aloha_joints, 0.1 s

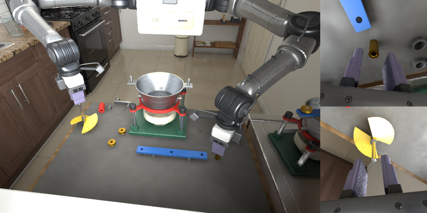R joints 96 58 -115 113 -96 70 -79, 461 -305 146, 1 -1 -100, 71 71 0, 26. L joints 82 35 -107 85 84 -68 112, 568 210 71, 0 0 -100, -86 50 0, 34. Torso joints 417. Base. Camera 1001 64 549, -79 -9 -61, -12 99 0
[1.426, 0.618, -1.864, 1.489, 1.474, -1.186, 1.950, 0.37, 1.670, 1.018, -2.013, 1.981, -1.678, 1.223, -1.384, 0.28, 0.417, 0.000, 0.000, 0.000]

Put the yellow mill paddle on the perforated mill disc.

[1.425, 0.618, -1.864, 1.488, 1.474, -1.186, 1.950, 0.37, 1.670, 1.020, -2.012, 1.986, -1.688, 1.220, -1.378, 0.28, 0.417, 0.000, 0.000, 0.000]
